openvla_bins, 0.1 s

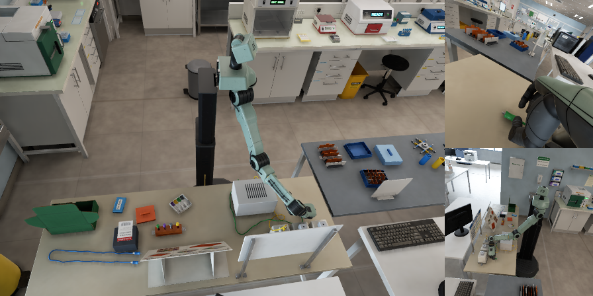R 485 400 1735, -10 49 87, 98 -10 17, 11, tips 23 35 129, 24 78 131, 8 52 90, -13 48 80. Base. Camera 1571, 6 -66 -75

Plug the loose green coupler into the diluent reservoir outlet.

126 130 135 128 128 128 24 128 128 128 128 128 128 128 128 128 128 128 128 128 128 128
